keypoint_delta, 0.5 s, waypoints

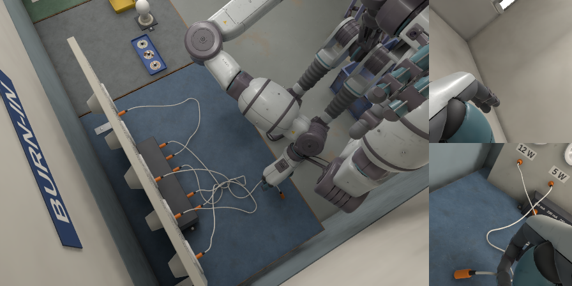R 231 1171 292, 1 100 -1, -86 1 -52, 0, tips 24 51 134, 28 66 135, 9 56 78. L 204 375 179, -79 27 -55, 22 96 15, 119, tips 21 14 152, 30 -130 154, 6 -130 154. Base. Camera 2021, 2 94 35, 100 -2 0

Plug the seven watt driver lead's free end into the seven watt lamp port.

R492547534501500497496500507t505526481i505476482m500500500 L500501500t500500500i500500500m500500500 B500500500
